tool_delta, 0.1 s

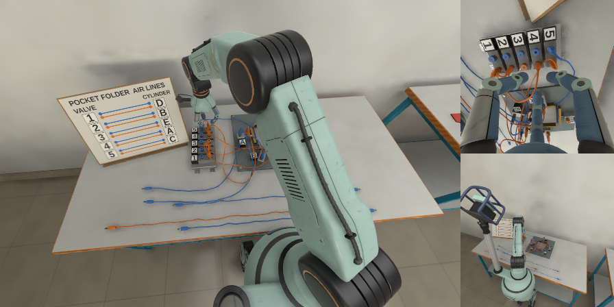R -105 592 508, -1 100 0, 56 1 83, 35, tips 0 -25 147, 23 13 146, -22 13 146. Base. Head -5 60. Camera 1551, 0 87 50, 100 0 0

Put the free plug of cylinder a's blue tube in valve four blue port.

R499484474502501502498t500501500i499499500m501500500 B500500500
